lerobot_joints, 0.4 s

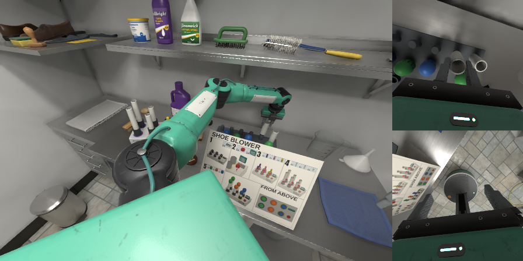R joints 111 25 -92 106 -70 91 -99, 500 -38 358, 0 0 -100, 0 -100 0, 110. L joints 90 43 -105 53 89 -72 60, 772 505 138, 14 15 -98, 74 -67 0, 32. Torso joints 760. Base. Head 65 40. Camera 93 79 660, 32 69 -65, 91 -42 0
{"right_j1.pos": 111.1, "right_j2.pos": 25.2, "right_j3.pos": -92.0, "right_j4.pos": 106.1, "right_j5.pos": -69.9, "right_j6.pos": 91.4, "right_j7.pos": -99.1, "right_grip.pos": 100, "left_j1.pos": 90.5, "left_j2.pos": 43.2, "left_j3.pos": -105.2, "left_j4.pos": 53.3, "left_j5.pos": 88.6, "left_j6.pos": -71.6, "left_j7.pos": 59.9, "left_grip.pos": 29, "t1.pos": 760.1, "forward.pos": 0.0, "left.pos": 0.0, "turn_left.pos": 0.0, "pan.pos": 64.9, "tilt.pos": 40.2}

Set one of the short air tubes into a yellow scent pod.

{"right_j1.pos": 111.3, "right_j2.pos": 25.1, "right_j3.pos": -91.9, "right_j4.pos": 106.0, "right_j5.pos": -69.6, "right_j6.pos": 91.6, "right_j7.pos": -99.2, "right_grip.pos": 100, "left_j1.pos": 98.0, "left_j2.pos": 53.7, "left_j3.pos": -105.7, "left_j4.pos": 66.7, "left_j5.pos": 86.9, "left_j6.pos": -77.6, "left_j7.pos": 64.5, "left_grip.pos": 20, "t1.pos": 756.9, "forward.pos": 0.0, "left.pos": 0.0, "turn_left.pos": 0.0, "pan.pos": 64.9, "tilt.pos": 40.3}
